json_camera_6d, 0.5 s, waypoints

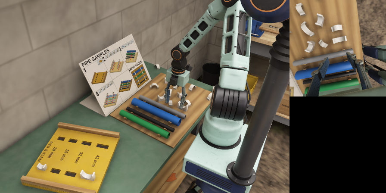R 150 26 1372, -2 79 61, 85 34 -41, 68. Base. Camera 943, 2 -79 -61
{"arm": {"position": [0.150, 0.026, 1.372], "rotation": [0.534, -0.505, 0.678, 0.845, 0.342, -0.411], "gripper": 0.068}, "base": [0.000, 0.000, 0.000]}

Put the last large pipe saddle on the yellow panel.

{"arm": {"position": [0.202, 0.011, 1.409], "rotation": [0.569, -0.494, 0.657, 0.822, 0.363, -0.439], "gripper": 0.068}, "base": [0.000, 0.000, 0.000]}
